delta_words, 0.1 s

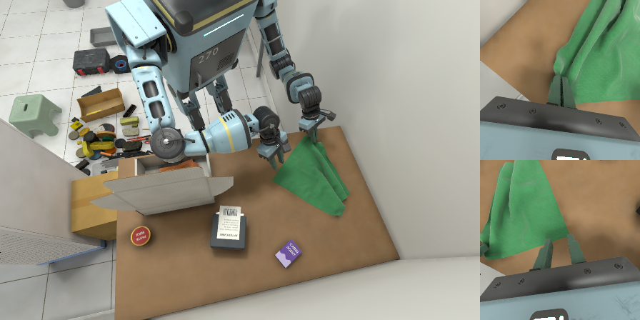R 178 788 361, 34 88 -33, -69 -2 -73, 29. L 364 861 517, 33 87 -37, -76 1 -65, 2. Base. Camera 901, 4 90 43, 100 -4 0

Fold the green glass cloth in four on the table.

R right 24 down 53 near 14 tipaway 1 cw 14 tipleft 1 L right 1 tipaway 0 open 2 B500500500
